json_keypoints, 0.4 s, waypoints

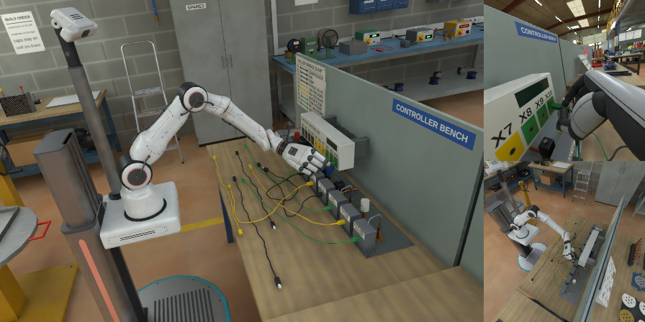R 838 -36 189, 77 -23 -60, 0 -94 35, 0, tips 24 52 155, 26 79 158, 9 61 96, -14 58 86, -30 57 77. Base. Camera 279 -1170 912, 15 87 -47, 97 -22 -11
{"arm": {"points": [745.7, -8.9, 260.6, 837.7, -27.0, 185.1, 837.6, -45.7, 192.2], "thumb": [24.3, 52.0, 154.8], "index": [26.1, 78.7, 158.3], "middle": [9.3, 61.3, 96.3], "ring": [-13.9, 57.6, 86.1], "little": [-29.8, 57.5, 77.4]}, "base": [0.0, 0.0, 0.000]}

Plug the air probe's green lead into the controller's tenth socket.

{"arm": {"points": [759.5, -7.4, 263.5, 850.6, -26.0, 187.1, 850.7, -44.7, 194.4], "thumb": [27.6, 73.6, 142.9], "index": [30.8, 56.6, 143.9], "middle": [9.3, 62.5, 90.1], "ring": [-13.8, 59.0, 80.1], "little": [-30.3, 59.1, 72.7]}, "base": [-0.1, 0.5, 0.000]}
